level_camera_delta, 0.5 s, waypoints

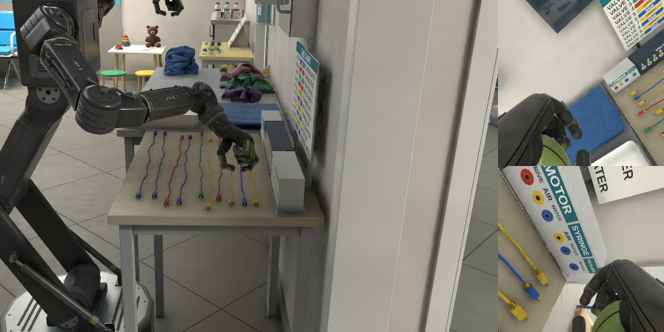R -11 502 1321, 2 84 -54, 100 1 4, 6, tips 18 32 106, 18 62 108, 6 43 75, -10 40 66, -21 39 60. L -278 183 2007, 0 100 3, -100 0 -5, 5, tips 18 -32 106, 18 -62 108, 6 -43 75, -10 -40 66, -21 -39 60. Base. Camera 597, 1 34 94, 100 -3 0

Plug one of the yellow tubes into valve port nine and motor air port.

R505522500500500500499t500500500i500500500m500500500r500500500l500500500 L637634447527500501501t500500500i500500500m500500500r500500500l500500500 B500500500
